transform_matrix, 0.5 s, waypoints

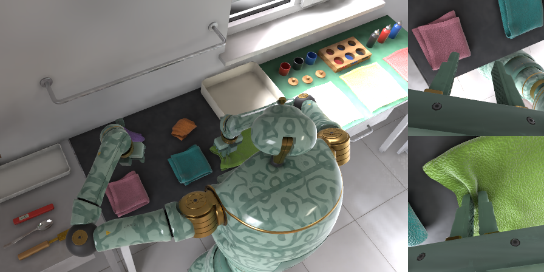R 388 -95 20, 0 1 -100, -1 -100 -1, 8. L 389 303 279, 15 -26 -95, -54 -83 14, 45. Base. Camera -288 493 1451, 46 -32 -83, -49 -87 6
right matrix: 1.000 -0.011 0.003 0.388 -0.011 -1.000 0.008 -0.095 0.003 -0.008 -1.000 0.020; gripper: 0.008
left matrix: 0.829 -0.541 0.145 0.389 -0.495 -0.829 -0.261 0.303 0.261 0.144 -0.954 0.279; gripper: 0.045
base: 0.000 0.000 0.000

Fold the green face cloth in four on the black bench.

right matrix: 1.000 -0.013 -0.004 0.388 -0.013 -1.000 0.013 -0.104 -0.004 -0.013 -1.000 0.047; gripper: 0.004
left matrix: 0.829 -0.540 0.145 0.390 -0.495 -0.829 -0.261 0.302 0.261 0.144 -0.954 0.279
